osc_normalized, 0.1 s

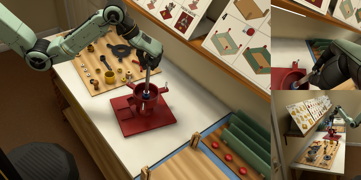R 439 -544 278, 1 -1 -100, 40 -92 2, 2, tips 20 41 148, 21 71 150, 8 54 76, -14 51 68. Base. Camera -205 -892 885, 59 37 -71, 56 -83 3

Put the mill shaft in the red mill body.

[0.000, 0.003, -0.016, 0.002, 0.003, -0.006, 1.00, 0.000, 0.000, 0.000, 0.000, 0.000, 0.000, 0.000, 0.000, 0.000, 0.000, 0.000, 0.000, 0.000, 0.000, 0.000]
